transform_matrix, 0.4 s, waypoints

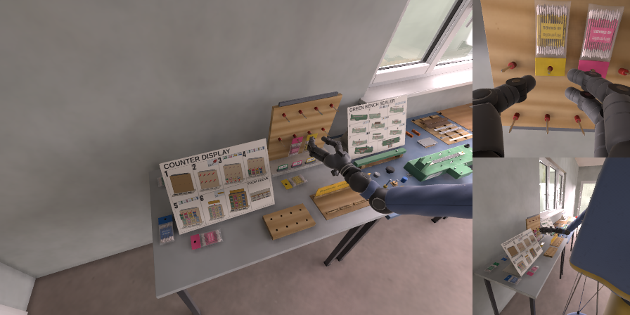R 856 -451 952, 97 25 -4, -25 97 0, 45, tips 0 -35 177, 15 33 179, -15 33 179. Base. Camera 138 -16 1595, 71 -5 -71, -8 -100 -1
matrix: -0.036 -0.249 0.968 0.856 -0.008 0.968 0.249 -0.451 -0.999 0.001 -0.037 0.952; gripper: 0.045; thumb: 0.000 -0.035 0.177; index: 0.015 0.033 0.179; middle: -0.015 0.033 0.179
base: 0.000 0.000 0.000

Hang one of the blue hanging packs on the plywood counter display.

matrix: -0.438 -0.259 0.861 0.797 -0.119 0.966 0.230 -0.341 -0.891 -0.002 -0.454 1.041; gripper: 0.069; thumb: 0.000 -0.046 0.177; index: 0.015 0.045 0.178; middle: -0.015 0.045 0.178
base: 0.000 0.000 0.002
